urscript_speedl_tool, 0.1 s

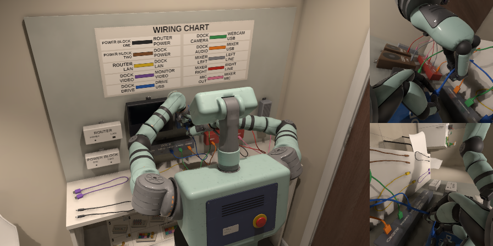R 37 692 1134, -25 70 67, -94 0 -35, 0, tips 12 42 104, 18 40 105, 4 40 104. L 14 681 1194, -24 94 24, -91 -13 -39, 2, tips 14 -28 91, 15 -48 93, 5 -38 53. Base. Camera 921, 0 48 88, 100 -1 0

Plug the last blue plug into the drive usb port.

speedl(in_tool([-0.005, 0.002, 0.004, 0.00, 0.00, 0.00]), a=5) # right
rq_move(255) # right
set_thumb([0.000, 0.000, 0.000]) # right
set_index([0.000, 0.000, 0.000]) # right
set_middle([0.000, 0.000, 0.000]) # right
speedl(in_tool([-0.007, -0.001, 0.005, 0.17, -0.07, -0.06]), a=5) # left
rq_move(255) # left
set_thumb([0.000, 0.000, 0.000]) # left
set_index([0.000, 0.000, 0.000]) # left
set_middle([0.000, 0.000, 0.000]) # left
set_base([0.000, 0.000, 0.00])
